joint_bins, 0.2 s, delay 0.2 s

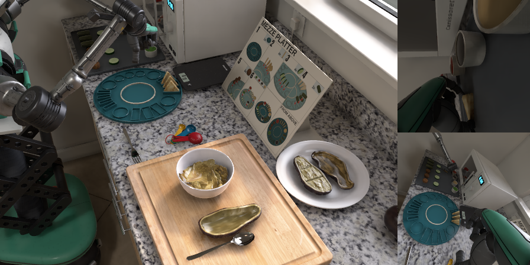R joints 130 68 -86 83 123 -95 -34, 471 -331 290, 0 0 -100, 50 87 0, 29, tips 16 16 107, 16 78 108, 6 43 75, -10 41 66, -21 39 59. L joints 116 37 -124 87 61 -104 69, 539 356 16, -45 58 -68, -79 -62 0, 33, tips 15 -16 124, 15 -82 125, 6 -45 62, -10 -43 56, -22 -42 51. Torso joints 221. Base. Camera 211 -1401 973, 29 68 -67, 92 -39 0

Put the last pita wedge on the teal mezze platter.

128 128 128 128 128 128 128 77 128 128 128 128 128 128 128 128 128 128 128 128 128 128 128 139 127 132 130 137 125 124 47 128 128 128 128 128 128 128 128 128 128 128 128 128 128 128 128 128 128 128
